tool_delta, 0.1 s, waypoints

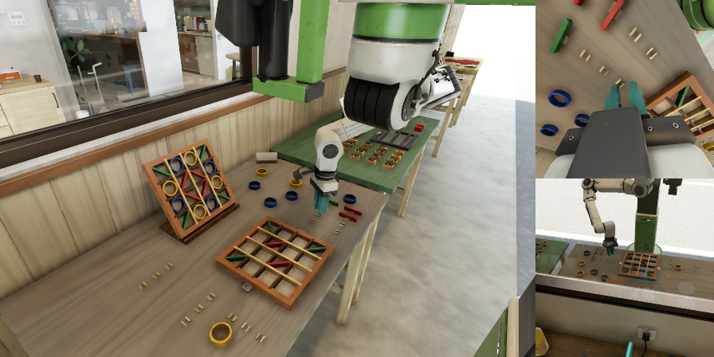R 187 582 798, 0 100 0, 31 0 -95, 20. Base. Camera 650, 1 51 86, 100 -2 0

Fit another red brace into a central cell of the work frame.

R533503500500500527500 B500500500
